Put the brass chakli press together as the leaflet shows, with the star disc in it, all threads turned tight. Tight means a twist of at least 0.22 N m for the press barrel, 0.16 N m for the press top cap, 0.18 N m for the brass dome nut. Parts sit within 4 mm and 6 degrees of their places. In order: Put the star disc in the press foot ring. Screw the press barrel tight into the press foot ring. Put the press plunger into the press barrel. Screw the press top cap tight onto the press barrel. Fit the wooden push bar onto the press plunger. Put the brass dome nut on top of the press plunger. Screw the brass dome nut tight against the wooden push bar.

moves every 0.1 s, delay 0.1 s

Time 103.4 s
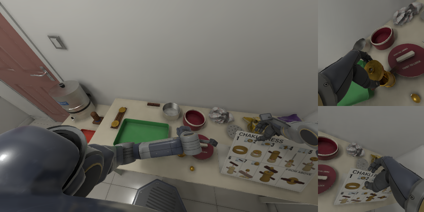C549 R614612305500600500553500585036t515521624i524572625m506572625r490540566l479539559e621589213 L538651317503600499489499401067t515496625i524414626m506414625r490457556l478458551e460629290 E520549

L499499499
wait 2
L498499497
L498499495
L498499493
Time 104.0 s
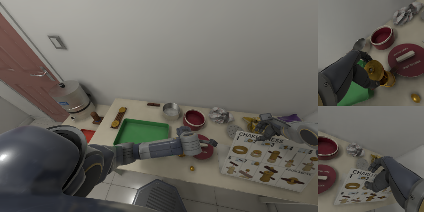C549 R614612305500600500553500585036t515521624i524572625m506572625r490540566l479539559e621589213 L538651316503600499489499401067t515496625i524414626m506414625r490457556l478458551e460629290 E520549

L498499493
L498499494
L498499494
L498499494
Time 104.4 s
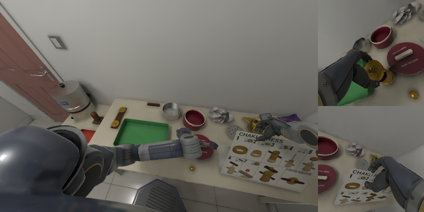C549 R614612305500600500553500585036t515521624i524572625m506572625r490540566l479539559e621589213 L538651314503600499489499401067t515496625i524414626m506414625r490457556l478458551e460629289 E520549

L498499494
L499499497
L499499500
hold
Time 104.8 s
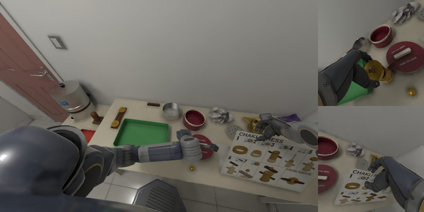C549 R614612305500600500553500585036t515521624i524572625m506572625r490540566l479539559e621589213 L537651312503600499489499401067t515496625i524414626m506414625r490457556l478458551e460630288 E520549

hold
hold
L498503502
L498506503500500499500
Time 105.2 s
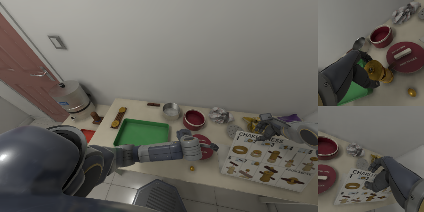C549 R614612305500600500553500585036t515521624i524572625m506572625r490540566l479539559e621589213 L538651312503600499489499401067t515496625i524414626m506414625r490457556l478458551e460630288 E520549

L498507501
L499507500
L499507500
L499507499
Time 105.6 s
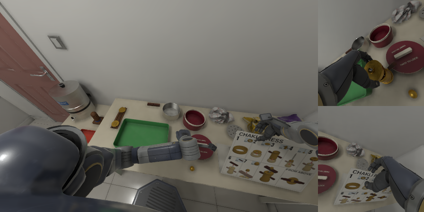C549 R614612305500600500553500585036t515521624i524572625m506572625r490540566l479539559e621589213 L537654313504600499489499401067t515496625i524414626m506415625r490457556l478458551e459630286 E520549

hold
L498506499
Lm500510499
hold
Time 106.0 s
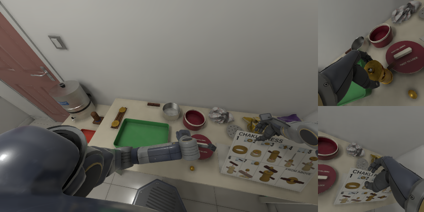C549 R614612306500600500553500585036t515521624i524572625m506572625r490540566l479539559e621590213 L538655314505600499489499401067t514497625i523415626m506416625r490457556l478458551e458631286 E520549

L499504500
L499498500
L498491499e503497508
R499499500 L498491500
